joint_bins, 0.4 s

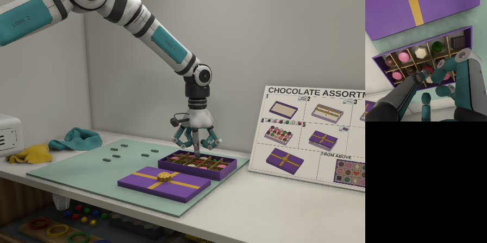R joints 16 54 75 0 51 -46, 682 -182 62, 0 0 -100, 87 49 0, 20, tips 0 0 147, 26 -8 108, 16 22 108, -16 22 108, -26 -8 109. Torso joints 734. Base. Camera -159 -847 401, 74 64 -21, 65 -76 -1

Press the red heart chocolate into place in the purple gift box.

126 134 119 128 131 130 33 128 128 128 128 128 128 128 128 128 128 128 128 128 128 128 128 128 128 128
